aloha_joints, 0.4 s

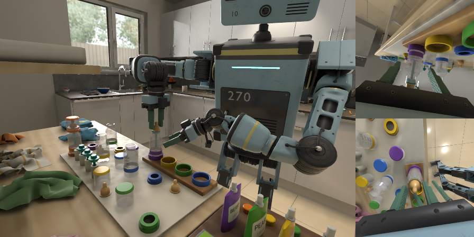R joints 111 73 -99 133 89 -86 -22, 333 -310 166, 0 0 -100, -99 13 0, 40. L joints 58 -1 -83 103 18 -52 30, 313 -257 104, 29 -81 -51, 95 33 1, 72. Torso joints 491. Base. Camera 907 128 380, -83 -49 -25, -51 86 3
[1.020, -0.025, -1.448, 1.806, 0.320, -0.909, 0.531, 0.65, 1.935, 1.270, -1.734, 2.324, 1.561, -1.508, -0.392, 0.36, 0.491, 0.000, 0.000, 0.000]

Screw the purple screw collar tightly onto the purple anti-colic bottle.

[1.019, -0.026, -1.448, 1.806, 0.319, -0.910, 0.531, 0.65, 1.973, 1.292, -1.694, 2.323, 1.611, -1.557, -0.441, 0.36, 0.491, 0.000, 0.000, 0.000]
